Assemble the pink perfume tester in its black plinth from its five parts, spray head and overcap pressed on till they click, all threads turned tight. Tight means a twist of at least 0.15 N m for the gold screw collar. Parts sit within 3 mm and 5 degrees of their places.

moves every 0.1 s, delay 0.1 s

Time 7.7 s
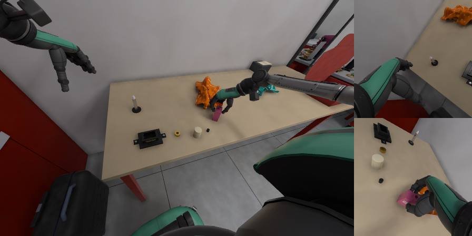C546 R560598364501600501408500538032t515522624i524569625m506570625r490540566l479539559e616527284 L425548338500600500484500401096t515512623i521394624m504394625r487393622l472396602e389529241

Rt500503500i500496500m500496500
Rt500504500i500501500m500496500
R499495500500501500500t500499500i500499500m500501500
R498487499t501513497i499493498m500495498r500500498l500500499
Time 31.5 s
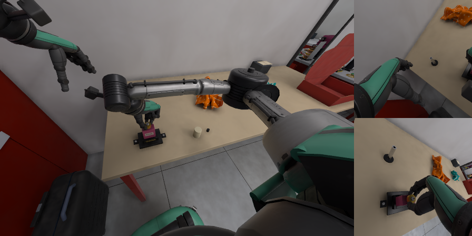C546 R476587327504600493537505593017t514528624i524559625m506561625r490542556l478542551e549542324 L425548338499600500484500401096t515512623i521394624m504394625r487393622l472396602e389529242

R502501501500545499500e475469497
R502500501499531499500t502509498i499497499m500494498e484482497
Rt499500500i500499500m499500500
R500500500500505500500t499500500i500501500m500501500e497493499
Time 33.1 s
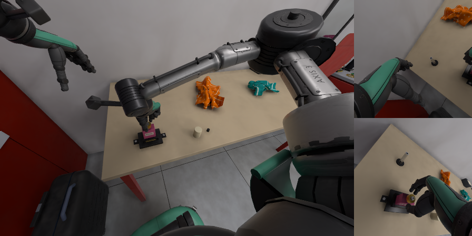C546 R476587326504600498488502599035t515521624i524571625m506571625r490540565l478540558e554513322 L425548338500600500484500401096t515512623i521394624m504394625r487393622l472396602e389529241

R502499499500444503500
R501499499500447503500e548508487 Le500498500
R502500500499451503500l501499501
R501499501499454503500
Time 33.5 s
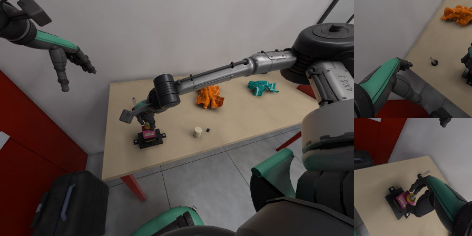C546 R476587326502600502423501563035t515521624i524571625m506571625r490541566l478540559e575516318 L425548338499600500484500401096t515512623i521394624m504394625r487393622l472396602e389529241

R501499502499457502500e515503494 Le500499500
R500499501499460502500
R499499501499460501500e500516503
R499500501499458501500e495530507
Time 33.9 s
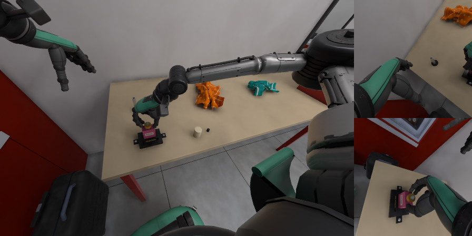C546 R476587326500600502400500510035t515521624i524571625m506571625r490541566l479539560e582518316 L425548338499600500484500401096t515512623i521394624m504394625r487393622l472396602e389528241

R500500501499455500500
R500500501499450500500
R500500500499446500500
R499500500499444501500
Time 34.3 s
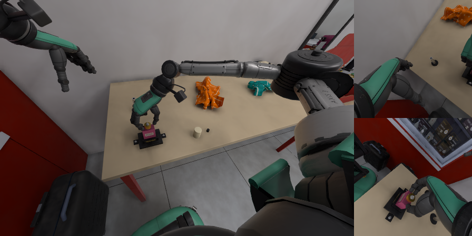C546 R476587327500600501415501448035t515521624i524571625m506571625r490541566l479539560e577528319 L425548338499600500484500401096t515512623i521394624m504394625r487393622l472396602e389529241

R499500500500444500500e452507512
R499500500500444500500
R500499500500444499500e448498505
R500499500500444499500e447495502
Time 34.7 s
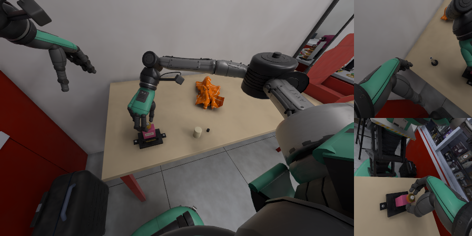C546 R476587326498600501475500403035t515521624i524571625m506571625r490541566l479539560e559531324 L425548338499600500484500401096t515512623i521394624m504394625r487393622l472396602e389528241

R500500500501444499500e452491498
R500500500501443499500
R500499500501444499500e462487494
R500500500501451499500e470485494
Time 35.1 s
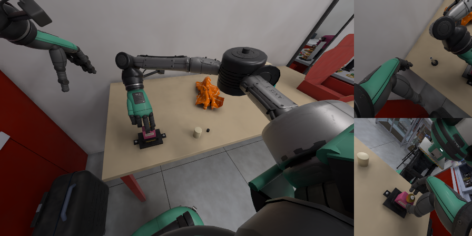C546 R476587326498600500550500413035t515521624i524571625m506571625r490541566l479539560e541530324 L425549338499600500484500401096t515512623i521394624m504394625r487393622l472396602e389529241

R500500501501462499500e480483494
R500499501501477499500
hold
R501500500501498500500
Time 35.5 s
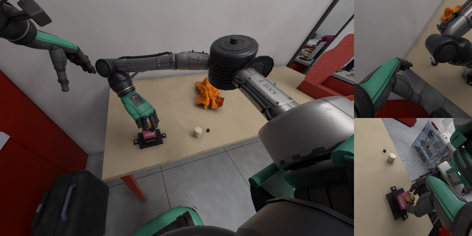C546 R476587327500600500583500444035t515521624i524571625m506571625r490541566l479539560e532525322 L425548338500600500484500401096t515512623i521394624m504394625r487393622l472396602e389529241

hold
hold
R500499500t500503500i499497500m501496500
Rt500504500i499496500m501495500
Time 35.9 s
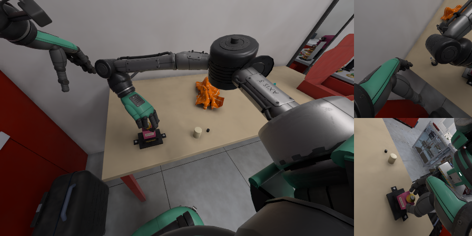C546 R476587326499600500583501445035t515521624i524571625m506571625r490541566l479539560e532524322 L425549338500600500484500401096t515512623i521394624m504394625r487393622l472396602e389529241

Rm500495500
Rt500503500i500497500m500495500
Rt500503500i500497500m500495500
Ri500497500m500495500
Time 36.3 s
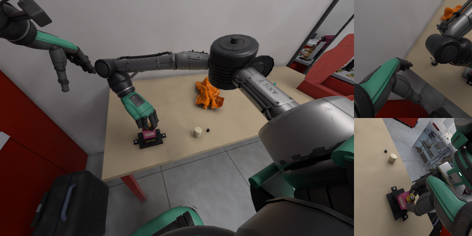C546 R476587327499600500583501445025t515526624i523567625m506565625r490541566l479539560e532524322 L425549338500600500484500401096t515512623i521394624m504394625r487393622l472396602e389529241

Rt500503501i500497501m500501500
Rt500499500i500497500
Ri500495500m500501499
Rt500504499i500498499m500497499
Rt501511498i499496499m500494499r500500498l500501498
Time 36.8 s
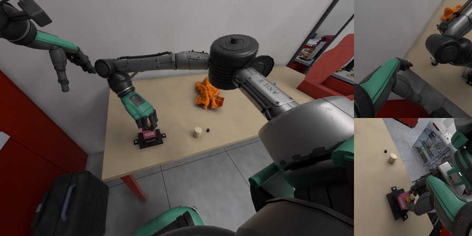C546 R476587327499600500583501445023t515526624i524563626m506565625r490541566l479539560e532524322 L425549338500600500484500401096t515512623i521394624m504394625r487393622l472396602e389529241

Rr500500497l501500497
R500500500500504500500t501510498i499495498m499495498l501500497
R500500500500515500500t501511497i499493498m499494497r500500497l501500497e504500501
R500500500500529500500t501512497m499493497r500500497
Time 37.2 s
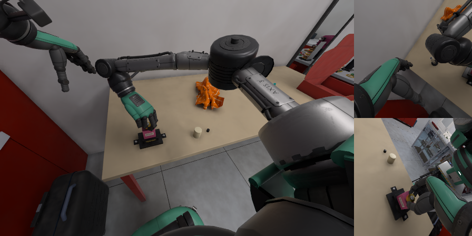C546 R476587327499600500581501442020t515528624i523563625m506563625r490540563l479539557e532524322 L425549338500600500484500401096t515512623i521394624m504394625r487393622l472396602e389529241

R500500500500543500500m500494498l500500498e519504505
R501501500500551500500t502513497i499493498r500500497l500500498
R501500501500555501500l500500498e537502506
R500500500500556501500t502515496i499492498m500493497r500501497l500501498
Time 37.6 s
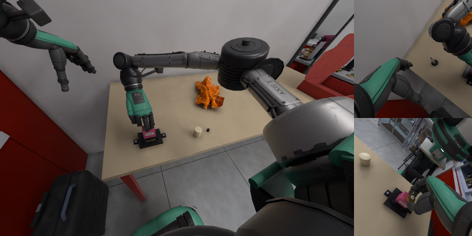C546 R476587326500600501534501406019t515529624i524563625m506563625r491540559l479539554e539525323 L425548338500600500484500401096t515512623i521394624m504394625r487393622l472396602e389529241

R500500500500556501500t502516495i499491497m500491496e549498500
R501501500500556501500t502517495r499501498l500501499
R501500500500556501500r499501499l500501499e553495493
R501500500500556501500t503517495
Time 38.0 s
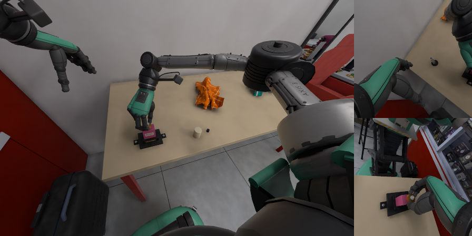C546 R476588327500600502459502409018t514529624i524562625m506562625r490541557l479541552e557526324 L425549338500600500484500401096t515512623i521394624m504394625r487393622l472396602e389529241

R501500500500556501500e546488487
R501500500500554501500r500501499l500501499
R501500499500549501500e528479487
R500500499500544501500
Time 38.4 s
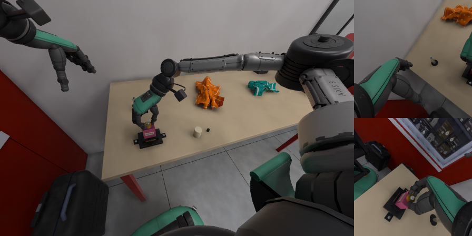C546 R476587327500600502407501462018t514529624i524562625m506562625r490542556l478542551e575521319 L425548338500600500484500401096t515512623i521394624m504394625r487393622l472396602e389528241

R500500499501540501500
R501500499500537501500e504479492
R501500498500535500500e503495497
R500501498500537500500t504517495r500501500e503511502
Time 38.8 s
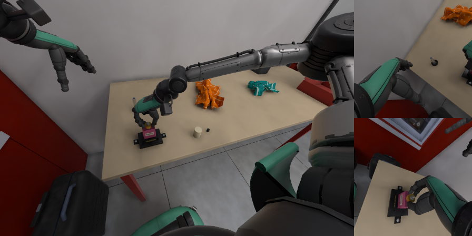C546 R477587326500600502401499515018t514529624i524562625m506562625r490542556l478542551e580512315 L425548338500600500484500401096t515512623i521394624m504394625r487393622l472396602e389529241

R500501500500543500500e498524508
R500500501500548500500
R500500501500552500500
R499500500501555500500
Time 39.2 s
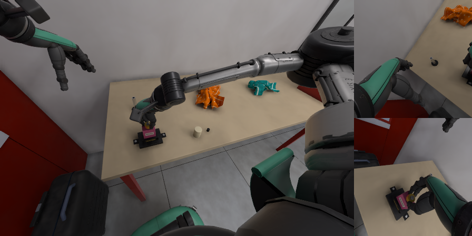C546 R477587326500600501427499568018t515529624i524562625m506562625r490543556l478542551e579517317 L425548338499600500484500401096t515512623i521394624m504394625r487393622l472396602e389528241

R499500499501556499500
R499500500500556499500e443498511
R500500500500556499500e442495506
R500500500500557499500t504518495e444496502
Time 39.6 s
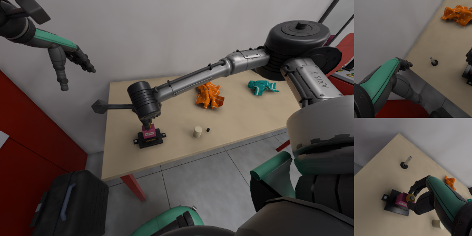C546 R476587326499600501494499600018t515529624i524562625m506562625r490543556l478542551e561517322 L425548338499600500484500401096t515512623i521394624m504394625r487393622l472396602e389528241

R500500499500557498500e447496498
R500500499500554498500e452488493
R500501499499546498500e461481490
R500500499499535499500t503512497i498494499m500494498e472485491
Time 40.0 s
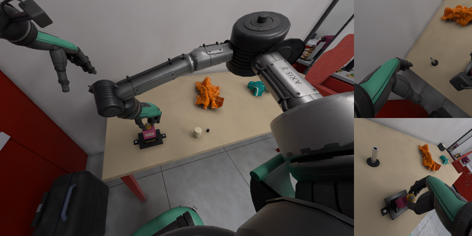C546 R476588327499600501563499577018t515529624i524562625m506562625r490543556l478542551e541515322 L425549338499600500484500401096t515512623i521394624m504394625r487393622l472396602e389529241

R500499499499520499500t501504499i499498499m500498499
Rt500499500i500501500m500501500
Rt500499500m500501500
Rt500498500i500502500m500502500
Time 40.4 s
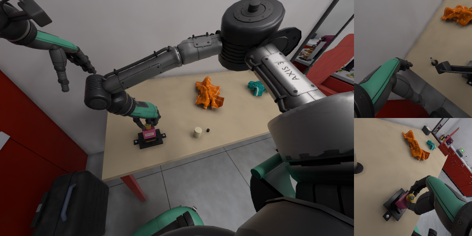C546 R476588326500600501580500560020t515528624i524563625m506563625r490543556l478542551e534511319 L425549338500600500484500401096t515512623i521394624m504394625r487393622l472396602e389529241

R500499500500500500500t500498500i500502500m500502500
R500499500500497500500t500494500i500507500m500507500r500499502l500499501
R500499500500487500500t500495500r500498504l500498504
R500500499500474500500m500505500r500497505l501497504
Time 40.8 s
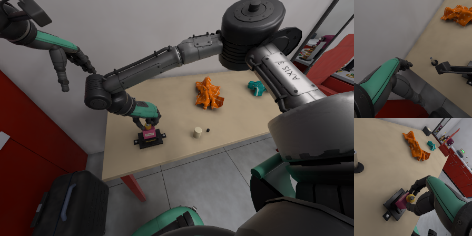C546 R476587326500600500578500562030t515524624i524568625m507569625r490542557l478541551e534511319 L425549338500600500484500401096t515512623i521394624m504394625r487393622l472396602e389529241

R501500500500460501500t500499500r500499506l501499505e523488500
R501500500500451501500r500499504
R501499499500446500500r500500504l500500503
R501499499500445500500i499501500e547494499
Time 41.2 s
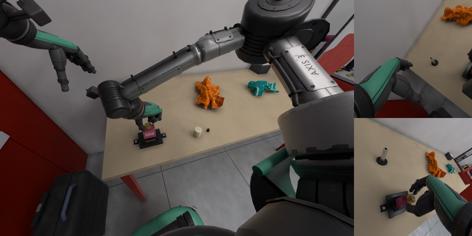C546 R476587326500600500532500595035t515521624i524571625m507572625r490540563l479540557e542507320 L425548338500600500484500401096t515512623i521394624m504394625r487393622l472396602e389529241

R501499499500444500500r500500502l500500502
R501500500500444501500e555502494
R500500500500444501500
R500499500500446501500e552516492
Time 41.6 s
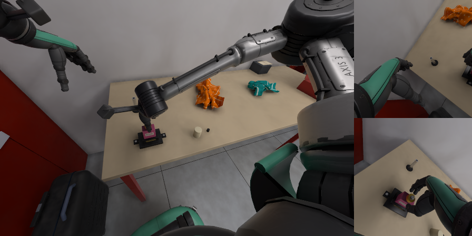C546 R476587326501600501457499590035t515521624i523572625m507572625r490540566l478540559e562506319 L425548338500600500484500401096t515512623i521394624m504394625r487393622l472396602e389529241

R501500500499450501500
R501500500499454501500
R500499501499458501500
R500499501500461501500
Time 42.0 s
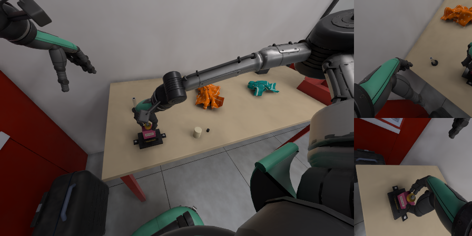C546 R476588326501600502410500543035t515521624i523572625m507572625r490540566l478540559e578511316 L425548338500600500484500401096t515512623i521394624m504394625r487393622l472396602e389529241

R499499502500463501500e508518502
R500499501499462501500
R500500501499460500500
R500499501499458500500
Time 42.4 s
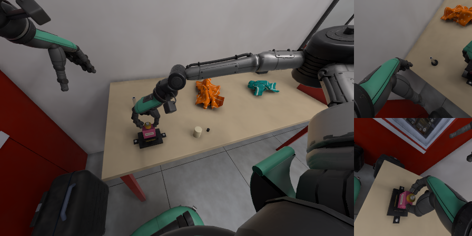C546 R477587326500600502400500492035t515521624i523572625m507572625r490540566l478540559e581516316 L425548338499600500484500401096t515512623i521394624m504394625r487393622l472396602e389528241

R500500500499453500500
R500500500499448500500
R499500500500444500500e457513514
R499500500500444500500
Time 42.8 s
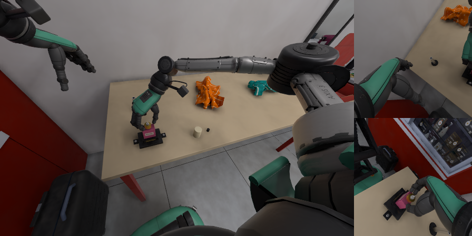C546 R477587326500600501426501432035t515522624i523572625m507572625r490540566l478540559e573525320 L425548338499600500484500401096t515512623i521394624m504394625r487393622l472396602e389528241

R499500500500444500500e447503509
R500501500500444499500
R499500500501444499500e447500502
R500500500501444499500
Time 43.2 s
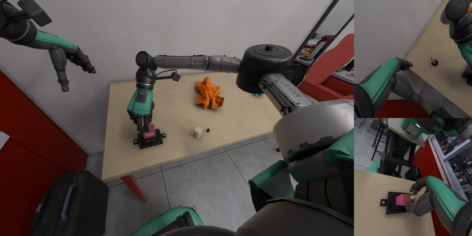C546 R477588326499600501495501400035t515522624i523572625m507572625r490540566l478540559e554528324 L425548338499600500484500401096t515512623i521394624m504394625r487393622l472396602e389529241

R500500500501444499500e457496496
R500499501501445499500
R500499501501453499500e472492494
R500499500502463499500e481484494
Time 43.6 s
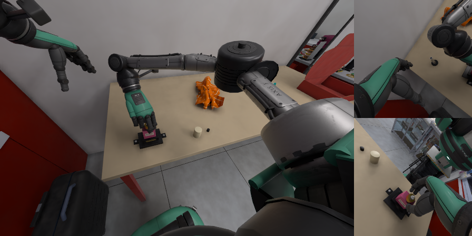C546 R476587326498600500565501424035t515522624i523572625m507572625r490540566l478540559e537527323 L425548338499600500484500401096t515512623i521394624m504394625r487393622l472396602e389528241

R500500500502478499500
hold
hold
R501499501
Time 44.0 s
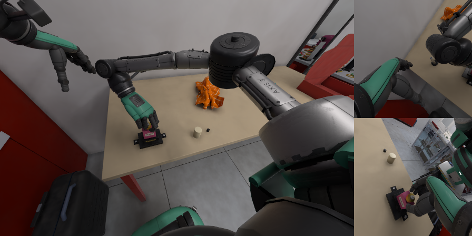C546 R476588326499600501582501443035t515522624i523572625m507572625r490540566l478540559e532523322 L425548338500600500484500401096t515512623i521394624m504394625r487393622l472396602e389529241

hold
hold
R501499500
Rt500505500i500496500m500496500
hold
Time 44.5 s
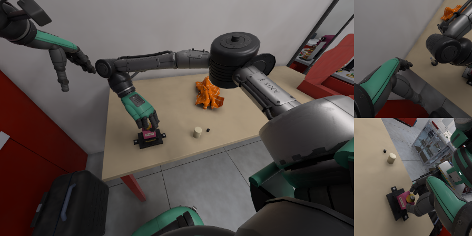C546 R476587326499600501582501443035t515522624i523572625m507572625r490540566l478540559e532523322 L425548338500600500484500401096t515512623i521394624m504394625r487393622l472396602e389529241

Rt500505500i500496500m500496500
R500500500t500505500i500496500m500495500
Rt500504500i500496500
Rt500504500i500496500m500495500
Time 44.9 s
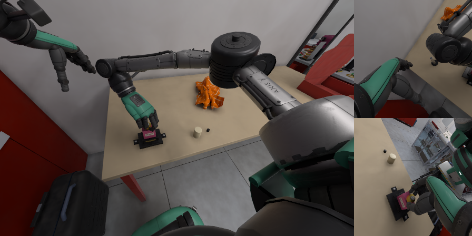C546 R477587327499600501582501443024t515527624i523567625m506567625r490540566l478540559e532523322 L425548338500600500484500401096t515512623i521394624m504394625r487393622l472396602e389529241

Rt500499500i500495500m499500500
Ri500495500m500501500
Rt501507498i500498499m500497499
Rt502521494i499494498m500491497r500500498l501500499
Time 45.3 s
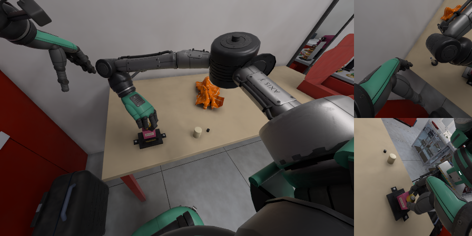C546 R476587327499600501582501443022t515527625i524563626m506565625r490540566l478540559e532523322 L425548338500600500484500401096t515512623i521394624m504394625r487393622l472396602e389529241

Rt502524493i499493497m499489496r500500497l501500497
Rt502523493i498490497m499489496
R500499500500505500500t503523492i498489496m500488495r500500497l500500498
R501499500500516500500r500500497l500500498e505499501
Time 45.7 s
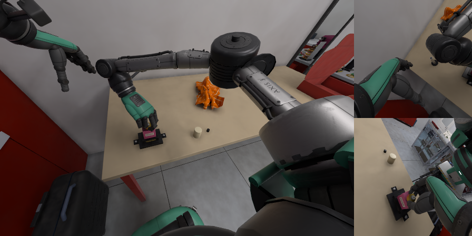C546 R476587327499600501582501443017t515531624i524563625m506564625r490540563l479540557e532523322 L425548338500600500484500401096t515512623i521394624m504394625r487393622l472396602e389529241

R501500500500530500500l500500498
R501500500500543500500t503524491i498488496m499487495r500500497l501501498
R501500500500551500500t503527489i498487495m499485494l501501498e529504506
R501500500500554500500t504530487i498485495m499484493r500501497l500501498
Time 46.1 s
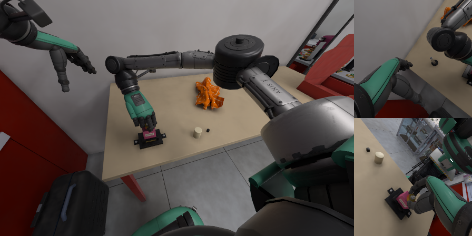C546 R477588327500600501556501417017t515531624i523563625m506564625r490540560l479540554e537525323 L425549338500600500484500401096t515512623i521394624m504394625r487393622l472396602e389529241

R500500499500555501500t504532486i498484494l500500498e544499503
R500500499500555501500m499483492l500501498
R501500500500556501500t503531486r499501499l500501499e550496497
R501500500500556501500
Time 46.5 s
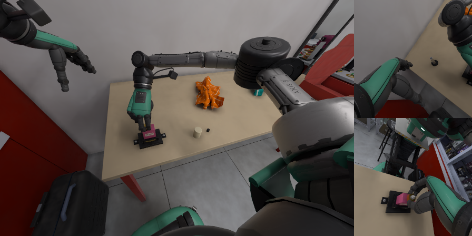C546 R477588327500600502485502401016t515532624i524562625m506564625r490541557l479541552e553525324 L425548338500600500484500401096t515512623i521394624m504394625r487393622l472396602e389529241

R500500500500555501500e548491490
R500500499500555501500r500501499
R500500499500553501500e537485486
R500500499500549501500
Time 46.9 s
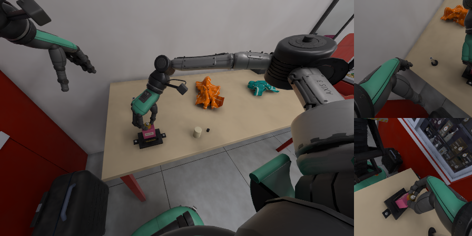C546 R477588327501600502421502439016t515532624i524562625m505564625r490542557l478542551e571521320 L425548338500600500484500401096t515512623i521394624m504394625r487393622l472396602e389529241

R500500500500545501500e517473487
R500500499500541501500
R500500499500536500500e502476492
R500500499500534500500e502494497
